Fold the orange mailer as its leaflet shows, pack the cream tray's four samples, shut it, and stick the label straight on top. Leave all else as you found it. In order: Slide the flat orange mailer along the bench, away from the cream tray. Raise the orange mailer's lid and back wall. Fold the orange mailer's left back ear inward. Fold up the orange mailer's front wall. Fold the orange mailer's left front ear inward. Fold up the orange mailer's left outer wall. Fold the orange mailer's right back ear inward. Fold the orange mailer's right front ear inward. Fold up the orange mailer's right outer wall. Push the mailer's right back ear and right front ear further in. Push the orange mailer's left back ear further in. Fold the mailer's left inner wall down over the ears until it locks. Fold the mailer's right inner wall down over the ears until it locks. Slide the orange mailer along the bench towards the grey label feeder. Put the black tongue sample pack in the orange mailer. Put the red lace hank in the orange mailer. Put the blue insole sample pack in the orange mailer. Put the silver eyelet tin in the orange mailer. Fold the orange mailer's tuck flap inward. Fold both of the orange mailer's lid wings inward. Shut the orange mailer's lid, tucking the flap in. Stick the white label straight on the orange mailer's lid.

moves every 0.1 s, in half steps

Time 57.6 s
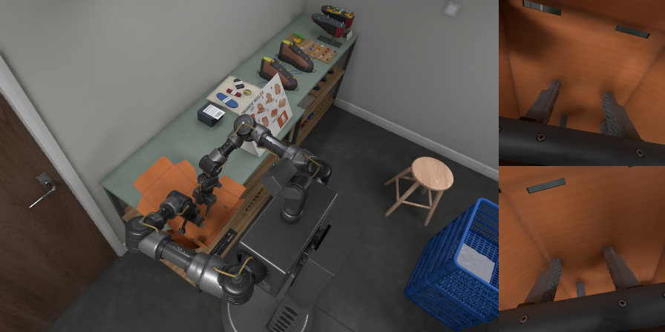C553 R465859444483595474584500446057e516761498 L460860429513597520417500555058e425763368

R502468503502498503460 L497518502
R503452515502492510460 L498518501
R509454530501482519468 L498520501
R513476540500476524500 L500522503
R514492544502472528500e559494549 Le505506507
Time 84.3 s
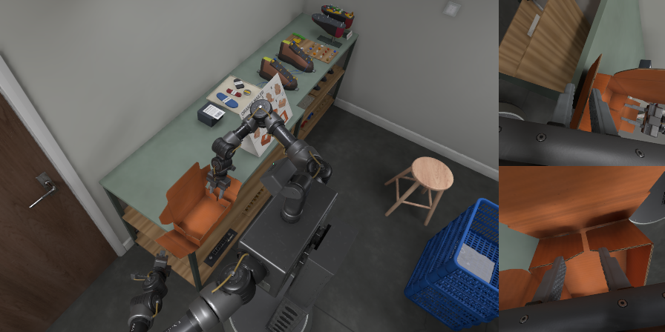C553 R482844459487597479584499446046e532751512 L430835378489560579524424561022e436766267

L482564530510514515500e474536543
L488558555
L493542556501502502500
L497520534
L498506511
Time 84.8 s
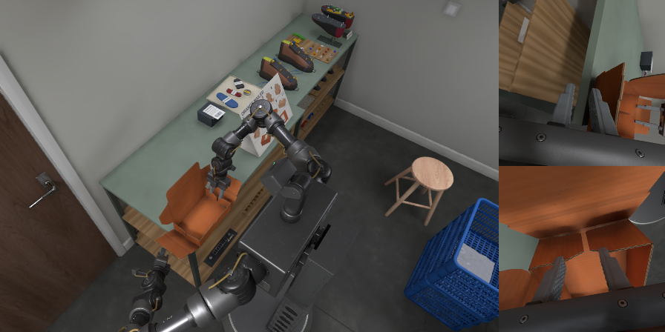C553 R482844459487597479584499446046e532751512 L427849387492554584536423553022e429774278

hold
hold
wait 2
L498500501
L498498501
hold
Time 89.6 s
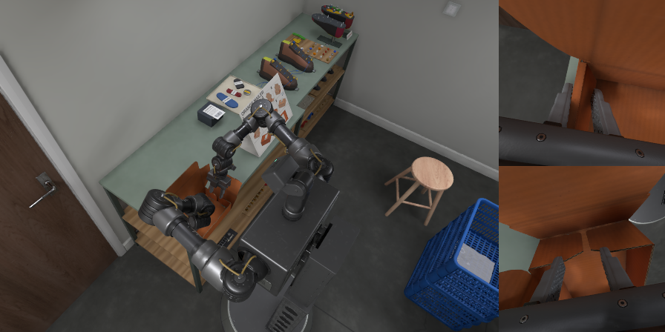C553 R482844460487597478584499446049e532751512 L441851417450584522555511583025e436749386

L494514495517498486492e457520440
L494514495509498491500e471524459
L493512493500498497492e489518481
L493512493e500508500
L493512493494498499492e500504503
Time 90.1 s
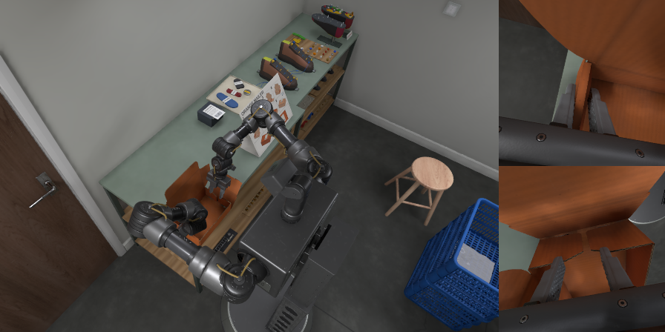C553 R482844460487597478584499446049e533752512 L441852417456584531555498583018e429751377

Le504500502
hold
hold
L494512495
L493512497488498504518
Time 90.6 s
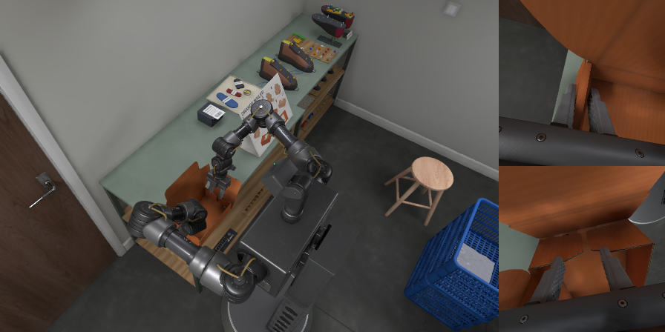C553 R482844460487597478584499446049e533752512 L441852417456584531555498583017e429751377

L497514502480500509500
L496514505472500515520
L497506507469500519500
L498500501474498516500
L497500500485498510500
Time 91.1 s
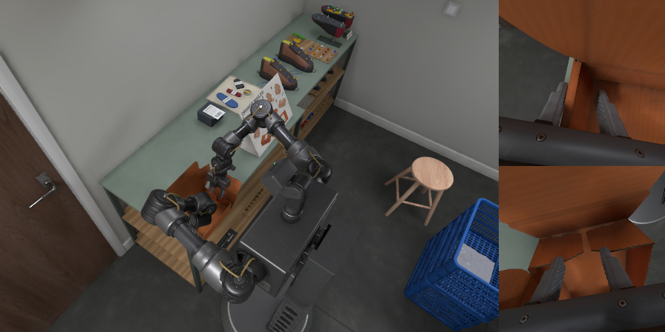C553 R482844460487597478584499446049e533752512 L441853418446583516554520582039e439752390

L496502498495500503485
hold
L496502498499500498471
L495504496
L495506496499500498490
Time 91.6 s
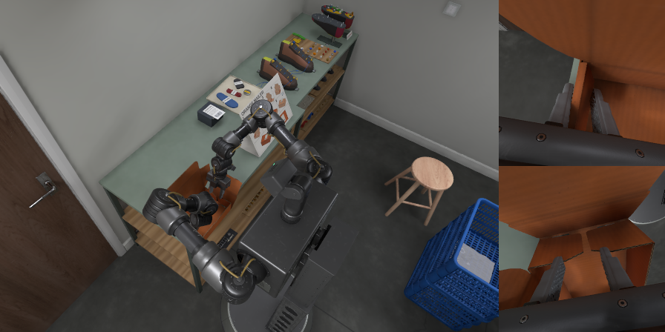C553 R482844459487597478584499446049e533752512 L440852416446583515554521581019e439751390

L497506500497498500490
L497506500494498502492
L496506498497498502491
L494506499498500501491
L495506496498498501491
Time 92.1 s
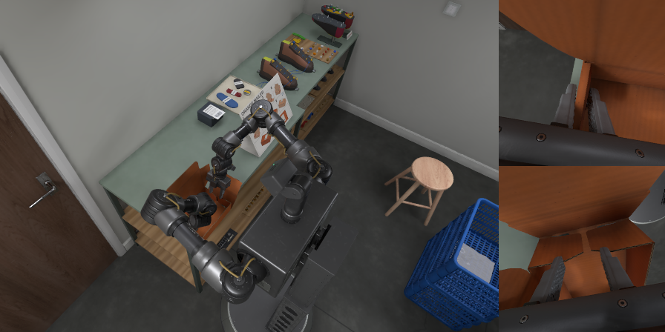C553 R482844459487597478584499446049e533752512 L440853416446583516555520581017e438751389

L495506496502498499492
L497506500511498492492
L498506501520498486500
L500506503521498485493
L498506504516498488494e463516450
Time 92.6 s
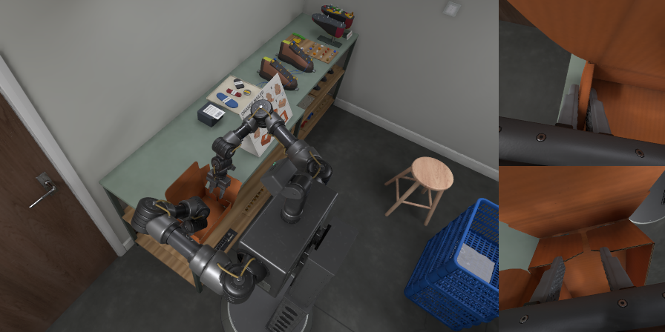C553 R482844460487597478584499446049e533752512 L440853417454585527556504583010e431752379

L497504502507498495495
hold
hold
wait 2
L493510505502500499507
L490516507
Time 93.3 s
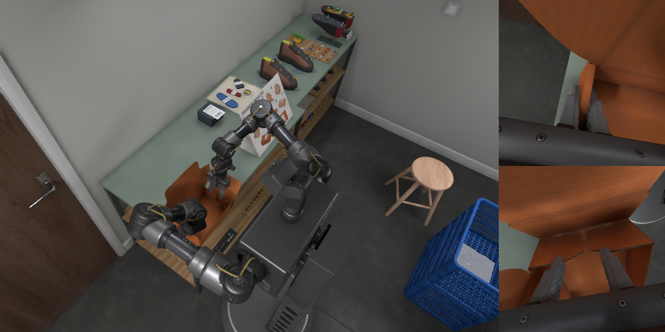C553 R482844460487597478584499446049e533752512 L440853417455585529555500583008e429753376

L487524509e491526484
L485534510e490536482
R497512502500500497500 L485542510499500498507e491550480
R496508505500500497497 L487546509e492548481
R499484506 L489544508e493542483
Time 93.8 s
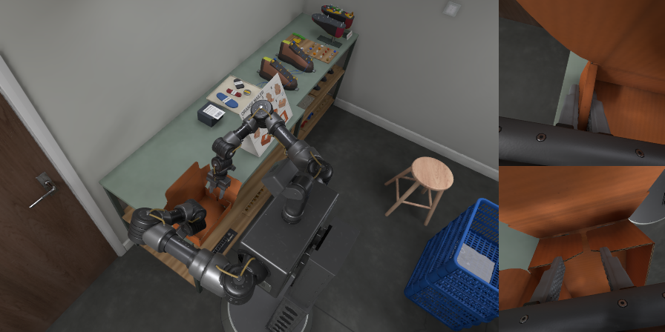C553 R482844460487597479584499446049e532752512 L440855417456585528555501583010e427758374

R502458510500500500500 L489542508500500500510
R507442520506492508500 L487542506498500504504
R510450528509482516497 L485534506496500512497
R515466531512476521500 L484520509502498513500
R515484531514474524497 L486508512509498509500
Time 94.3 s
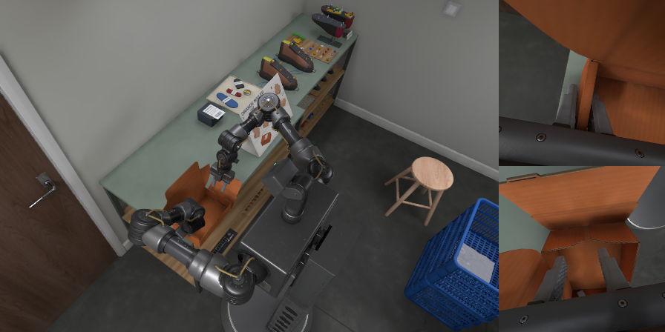C553 R485832464480596483588510454043e540744516 L440857417458588524557504582017e427759374

R514492530516474526500e551488523 L485506510515496507497
R512492528514474524497e553494524 L484508509512496506500
R515490528514474524500 L486512505507498507497
R517490527516474526497
R516492526516474526500 L489512505505498507497
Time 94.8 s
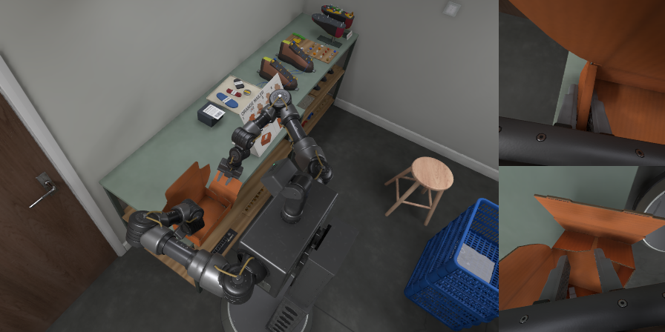C553 R490830471462592489591535478034e554744521 L440856417458586528556500583012e426759372

R516492526516474526497
R516492526514474524500 L489512505505498507497
R516492526514474524497
R514492524514472524500
R517492525516472526497
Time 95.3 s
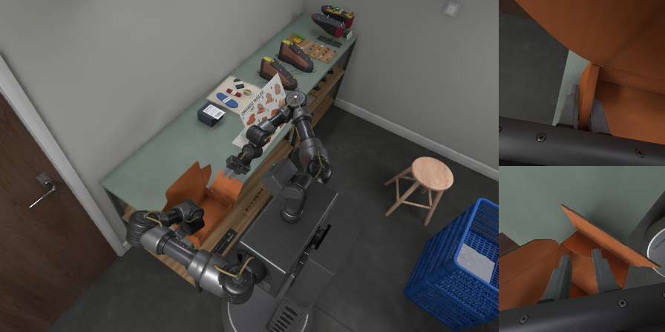C553 R494827476445583490583555504028e573750526 L440856417458586528556500583009e426759372

R517490525516474526500
R517490525514474527497
R517490525513474525500
R518494526514474524500
R517508527514474524500
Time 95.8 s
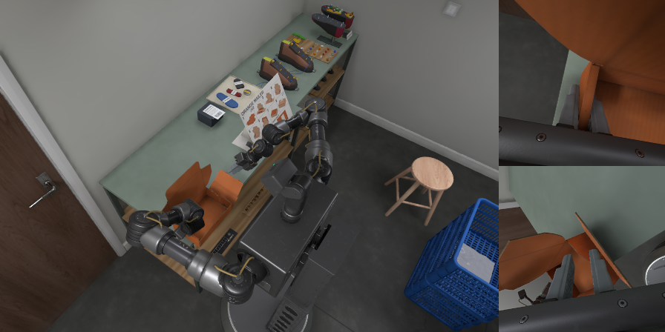C553 R499824482431571486566570529022e598758526 L440856417458586528556500583009e426759372

R516528530516472526500
R516548533516472526500
R513558535516474526500
R498566528513478522500e505532494
R477566516510482518500e473530504
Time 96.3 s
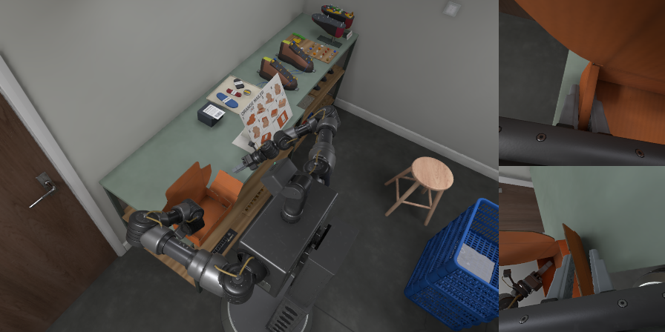C553 R503835490421557478541576550022e610766522 L440856417458586528556500583009e426759372

R452560497505488511500
R439552487
R454532486
hold
R496502501
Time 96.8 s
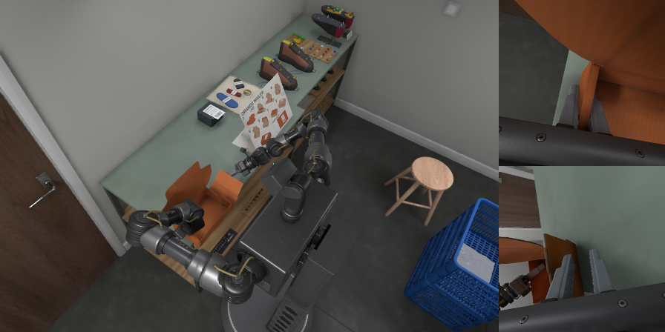C553 R493845488420554474534577554022e599773524 L440856417458586528556500583009e426759372

hold
hold
R491486487500502500540
R483470473500504500540
R468462461500504500540
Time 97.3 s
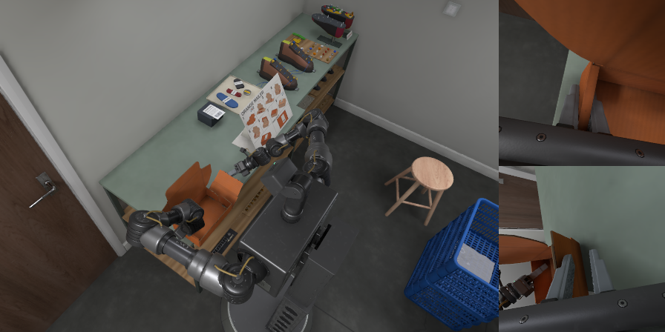C553 R492842486419554476535577553027e598772524 L440856417458586528556500583009e426759372

R454468459500502500540
R442474453500500500528
R438480446
R441484444e422506501
R449488445
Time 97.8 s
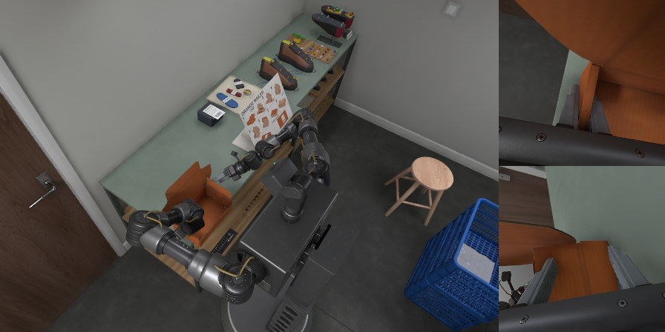C553 R481836475419554476535577553070e583774525 L440856417458586528556500583009e426759372

R461496454503500498500
R469504463507500495500
R477510470513500491500
R479516473517500486500
R482520478522500482500
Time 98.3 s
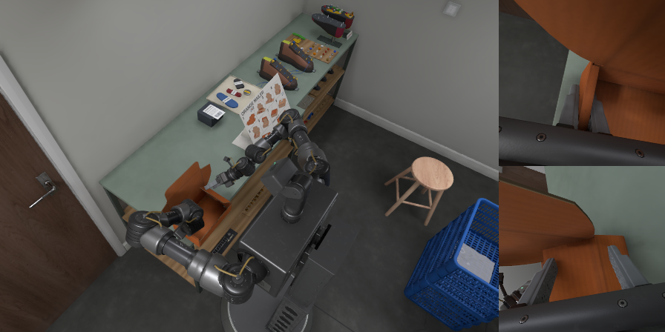C553 R473836464422560481540570559069e568774523 L440856417458586528556500583009e426759371

R485524482528500480500
R489526488531498478500
R491528491533498477495e388450469
R492528496534500476500
R492528496534500476490
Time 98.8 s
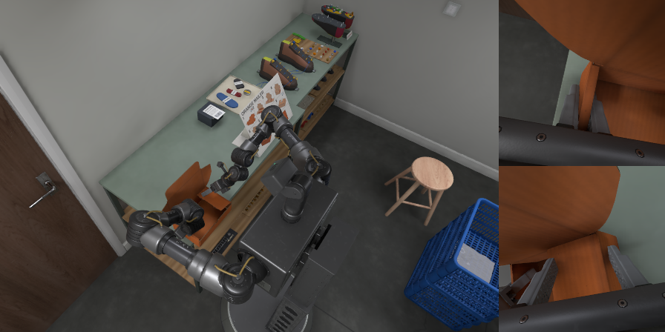C553 R471842462434575499550545574065e543764517 L440856417458586528555500583009e426759372

R492530496531500478500
R492534496528500478492
R494538499527500479500
R494540499525498480492
R496538501523498481500
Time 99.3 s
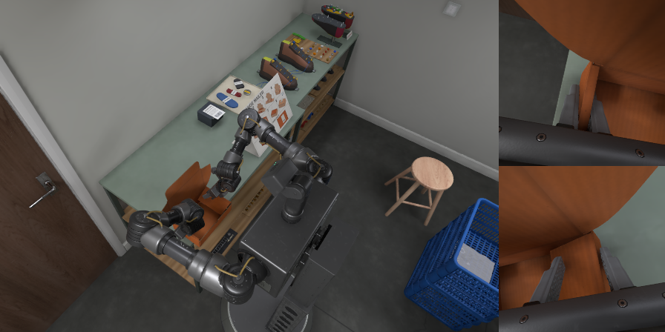C553 R472846463449583522556513582048e517755499 L440856417458586527555501583009e426759372

R496538501522500482490
R500536507523500481500e446510438
R503538508523500481500e448504429
R504534509522500479500e451494427
R502526510522500482500e454488425
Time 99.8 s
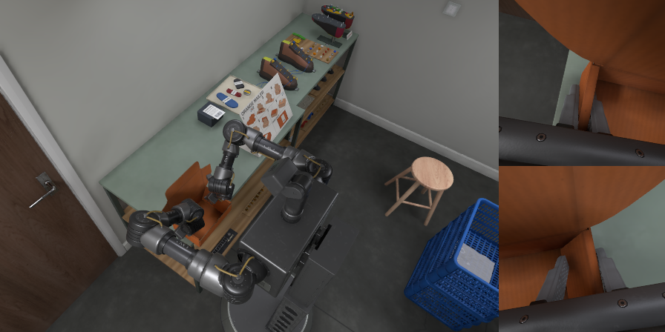C553 R473851464462583541556485582039e503753481 L440856417458586528555500583009e426759372

R500518507514500488500e471494452
R499514506505500494490e488500479
R501514504499502498490
R502514506499502498490
R501514504499502498490
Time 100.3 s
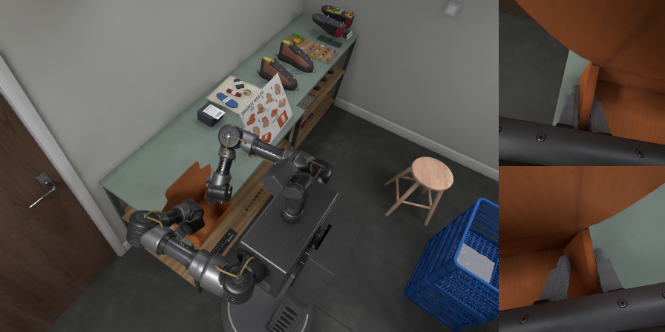C553 R474852466465582546555478581033e499751475 L440856417458586527555500583009e426759372

R503514508499502498490
R504514509500502497490
R505516511502502496490
R504516512504502495490
R505516514504502495490
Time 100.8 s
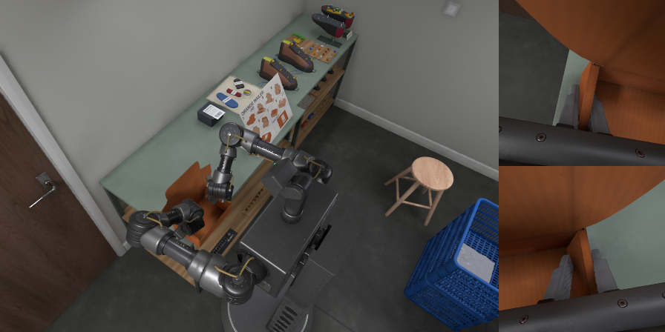C553 R474852466464582544555480581027e501751478 L440856417458586528555500583009e426759372

R505516514504502495490 L489512505505500507500
R505516514504502495490
R504518509494502499490
R502518506485502506490
R500518503478502511490
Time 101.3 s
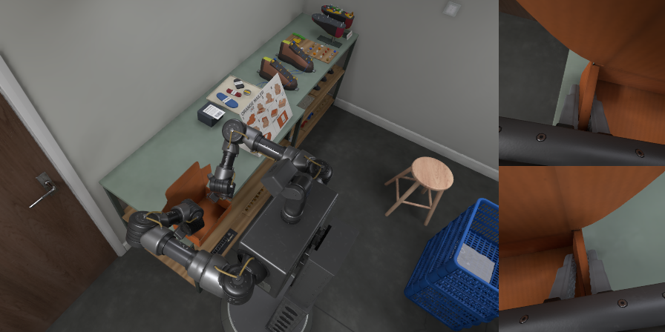C553 R475851467460583539555488582017e504751484 L440856417458586528555500583009e426759372

R496518498478502511492e545528564 L489512505
R494516499486502508493e534528545
R494516499494502502495e512518516
R494516499499500498495
hold
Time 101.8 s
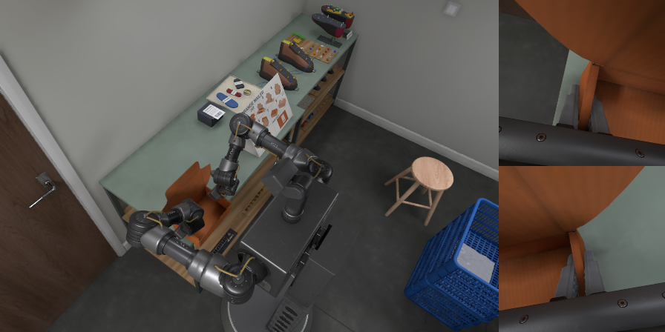C553 R475851467455584531557500583009e511753492 L440856417458586528555500583009e426759372

hold
hold
R491522501497500500507 L489512505505500507519
R486526505
R485536506
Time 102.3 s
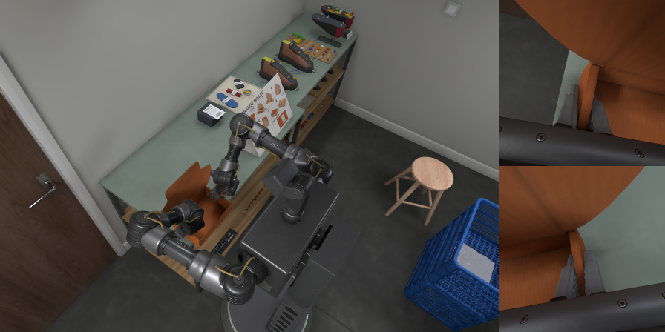C553 R474852467455584531556499583010e511753492 L440856417458586528556500583019e426759372

R481546508e516546516
R484550509497500500507e520556518
R486552508e517554517 L491514504
R489546505e514544510 L491510504
R489546505500500500510e507540503 L491504504
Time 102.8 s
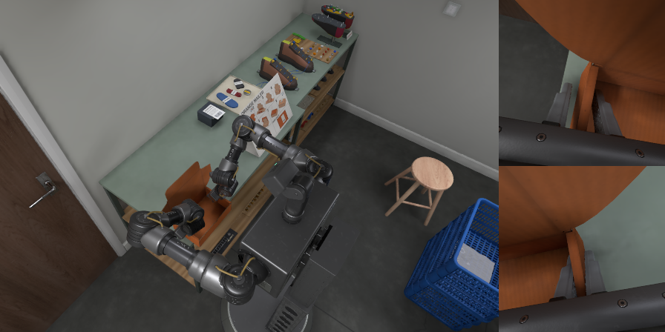C553 R474856467457585530556499583017e513759495 L440856417457586528556500583028e426759372

R489544505506500498504 L491488504
R487536509512502499497 L491466504
R485522510510504508500 L492438503
R483510507505506514497 L494422502
R484510509503506515497 L494416502e508412504
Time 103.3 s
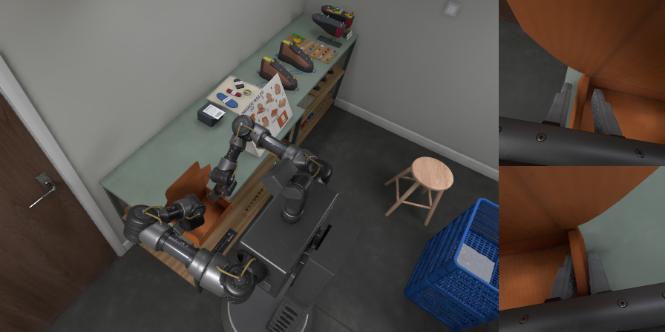C553 R474856466459587528555499584013e514759495 L439843418456585530555500583028e426750372

R487512509504506512500 L495420503e517394507
R490514510504504509497 L496446501
R491514509505504507497 L498478501
R492516510
R494516509503504505497 L495506503
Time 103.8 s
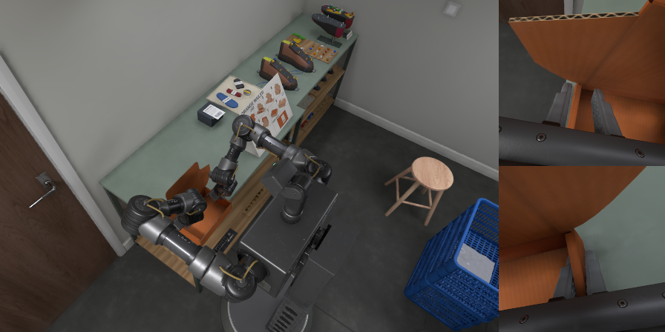C553 R473856466457586528555500583011e514759496 L439833418455585529555500583028e429736373

R494516509503504505500
hold
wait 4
R493516507
L496504501
hold
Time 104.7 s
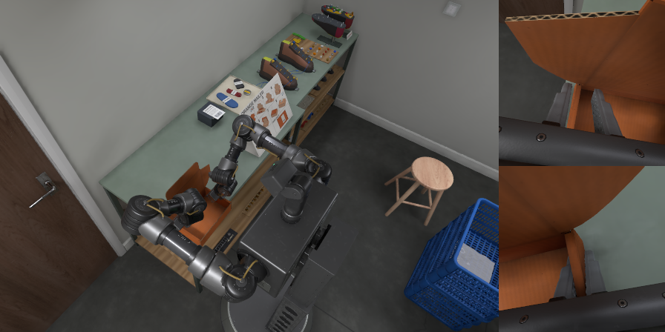C553 R473856466457586528556501583010e514759496 L439833418455585529555500583028e429736373

hold
hold
R495510506503502505496 L503484480499502498500
R495504506 L506464459500506497508
R492502513 L494454457503520498500
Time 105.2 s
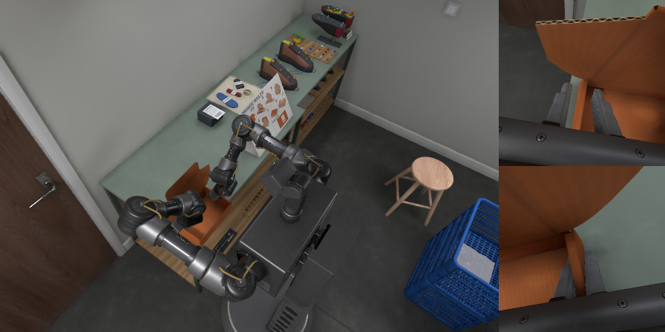C553 R473856467457586528556501583009e514759496 L439829413457585531558500582028e428733370

R490502524505500504500 L483458468504532499500
R487504544504496502500 L473466482504538499500
R486504564503492500500 L468474493503540498500
R484504585504490502500 L468478500503542498500e464526359
R481504594502486503500 L471478501504542499500e477526370
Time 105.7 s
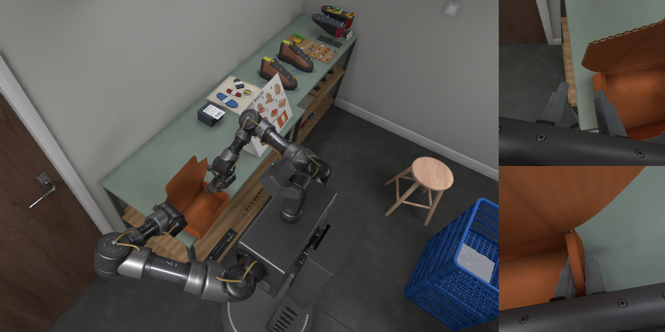C553 R469856479455585527552500586009e522758504 L433821409471584546581496558036e417734339

R481504599502486503500 L472476498506544498500e487528377
R479504595502484503500e574506550 L471476496506542498500e495526389
R478504594502484503500e570514544 L470476496506542498500e501520404
R478504594502484503500e559512532 L472478495504542499500
R479502595502486503500e547506525 L474478494504542499500
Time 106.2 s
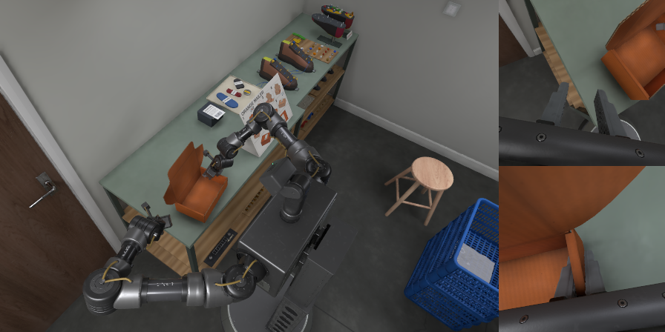C553 R464856501452585521541501591009e538758515 L425815408491582556596493526036e416739314

R481502594504486502500 L474478494504542499500
R480502593502486503500 L473480492503542498500
R480502593502484503500 L472478495503542498500
R480504593502486503500 L474478494504542499500
R480502590502486503500 L473476492506540498500
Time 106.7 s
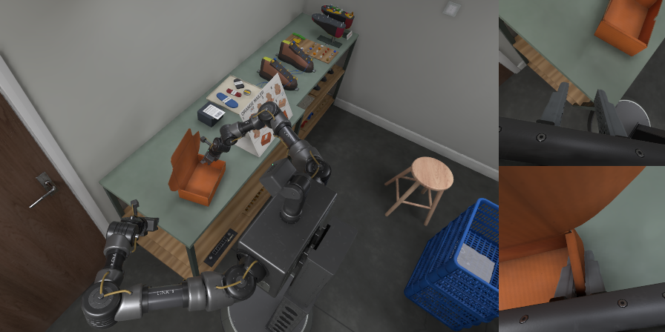C553 R459856523450585515530501595009e544759518 L419810406513580559599492490036e417740305

R483502573502488503500e508520501 L473478492506540498500
R488502555502490503500e508522501 L471478491503542498500
R492504537502494503500 L471478491503542498500
R493502525502496503521 L471478491503540498500
R495502513502496503500 L473478492504536499500
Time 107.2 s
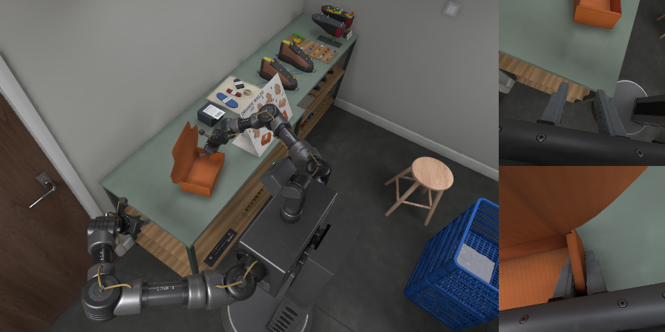C553 R456855534449585513525500597019e544762518 L412804404534577554589491456036e417736309

L475482493503532500500
L484488494502522499500
L492492499500512500500
L494496499500506500500
L494496499500506500500
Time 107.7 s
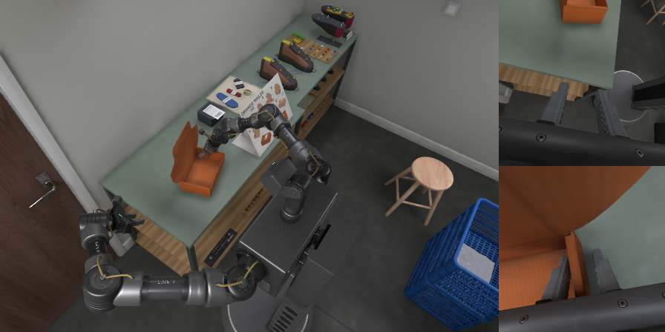C553 R456855534448585513524500597030e544762518 L408801402542576549582492444036e417733315

hold
L498500501500502500500
hold
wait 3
L501500502
hold
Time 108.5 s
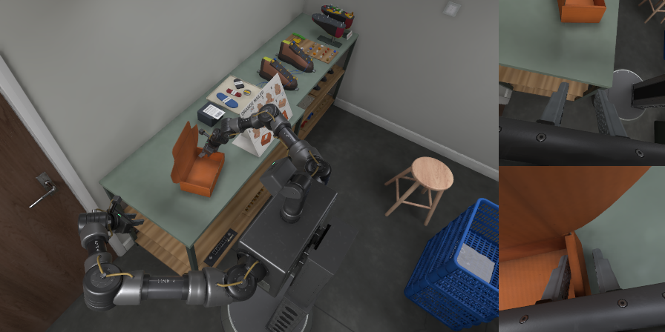C553 R456855534448585513524499597030e544762518 L408801402542576549581492442036e417733315

hold
hold
R500476500
R500444500
R502410499
R510398493498504501540 L502498499
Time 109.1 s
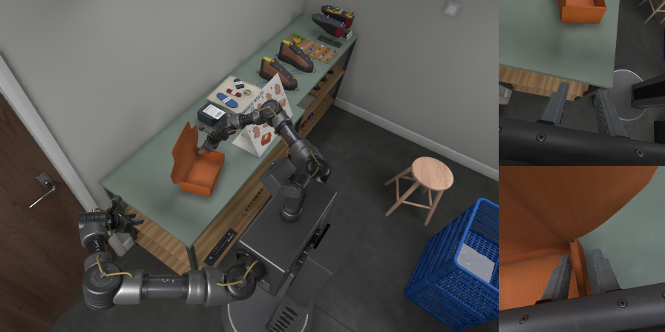C553 R456846534448584513524500597030e546756519 L408801403542576549581491442036e417733315

R528394490497510500500
R547398487495518496500
R565404484494524495500e554428511
R574410480492528496500e557432509
R580414478492530496500
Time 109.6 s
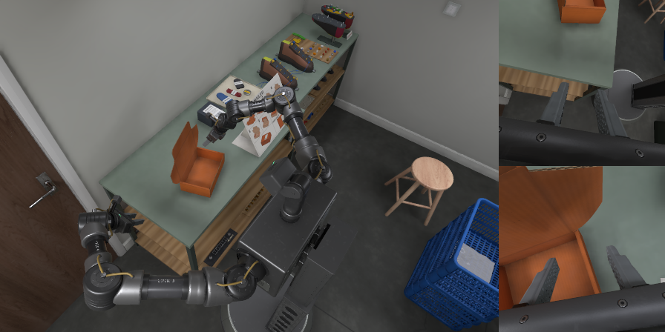C553 R468821531452586517539503592070e559739522 L408801403542576549581491442036e417733315

R579414476492532496500
R582416477491534494500
R584418477491534494500
R588422475491534494500
R592426474490536492500e551446489
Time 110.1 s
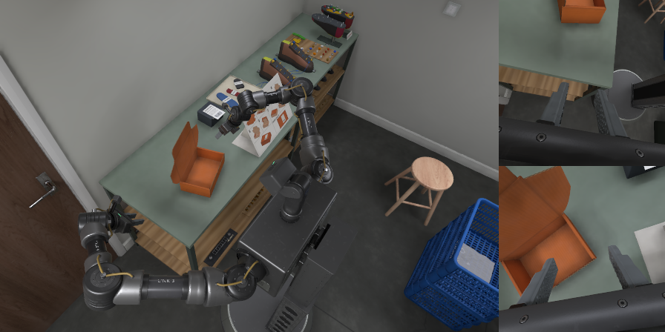C553 R488801525460589523562507578070e573726522 L408801403542576549581491442036e417733315

R596430474490538492500e553444485
R598434473490538492500e554434476
R600442471490540492500e558428471
R600448471490540492500e557434470
R598454473490538492500e559442469
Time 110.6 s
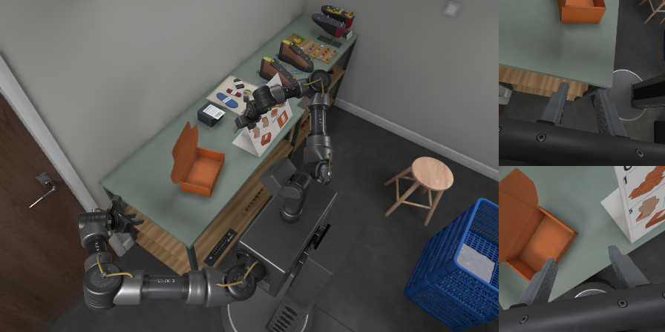C553 R510786519472592527582509556070e588711517 L408801403542576549581491442036e417733315

R590458476490536492500e555456471
R569468481492528496500e544472479
R547480487495520496500
R523490494
R508498497498504497500
